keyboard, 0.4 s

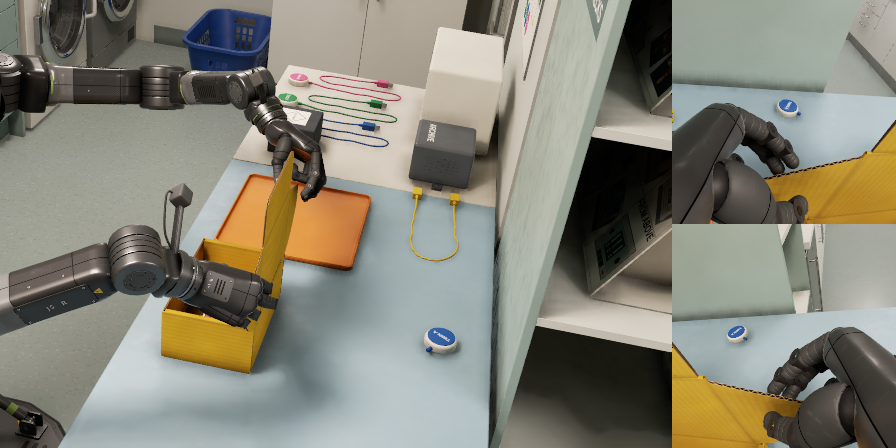R -31 796 1094, 23 67 71, 95 0 -30, 12, tips 15 33 125, 23 60 125, 7 61 125, -10 40 66, -21 39 59. L 23 796 1412, -2 67 -74, -100 0 3, 25, tips 16 -26 124, 24 -64 126, 6 -66 125, -10 -41 66, -21 -39 59. Base. Camera 1853, 6 52 85, 99 -12 0

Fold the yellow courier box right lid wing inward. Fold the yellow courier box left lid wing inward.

R> x12 thumb 0 6 0 index 0 -7 0 middle 0 -6 0 L> a1 s1 x15 thumb 0 -6 0 index 0 8 0 middle 0 6 0
